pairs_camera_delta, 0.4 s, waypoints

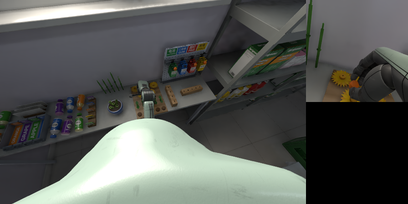R -117 -95 856, -29 26 92, 0 -96 27, 14, tips 19 39 148, 31 73 150, 7 72 149, -14 50 69. Base. Camera 1607, 0 -50 -87

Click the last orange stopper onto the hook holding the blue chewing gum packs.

position x=+105 y=-23 z=-44 rotation rx=+11.2 ry=-8.5 rz=+21.2 grip=-14 thumb thumb_x=+2 thumb_y=+12 thumb_z=-4 index index_x=-2 index_y=-9 index_z=-3 middle middle_x=+0 middle_y=-5 middle_z=-2 ring ring_x=+0 ring_y=+1 ring_z=-2 | base forward=+0 left=+0 turn_left=+0.0
